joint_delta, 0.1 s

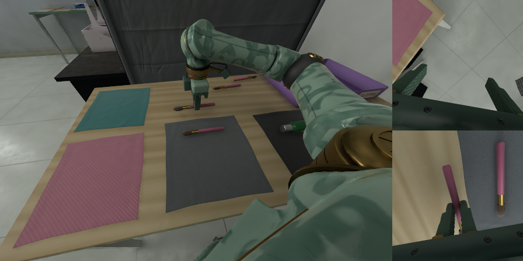R joints 101 61 -70 111 131 -126 32, 540 -311 57, 6 -1 -100, -87 49 -6, 12. L joints 144 50 -104 79 158 -134 78, 591 356 211, 0 0 -100, 0 100 0, 110. Torso joints 125. Base. Head -40 49. Camera 233 -50 370, 50 -43 -75, -65 -76 0

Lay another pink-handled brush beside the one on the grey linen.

R517531480594537507571488 L500500500501499500500500 B500500500
